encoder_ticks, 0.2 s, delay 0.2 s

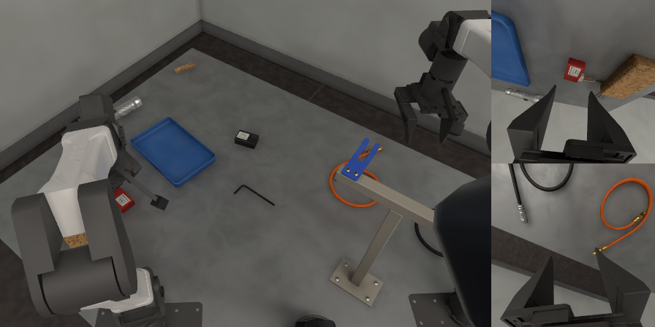R joints 0 27 73 83 89 0, 397 -296 117, -4 1 -100, 0 100 1, 75. L joints -14 -17 131 39 104 32, 315 383 76, 36 34 -87, -75 66 -5, 58. Camera -159 125 741, 63 -2 -78, -4 -100 0
2052,2355,2873,2991,3063,2051,75,1889,1856,3538,2497,3234,2417,58

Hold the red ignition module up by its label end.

2052,2355,2873,2991,3063,2051,75,1889,1856,3552,2483,3234,2417,58
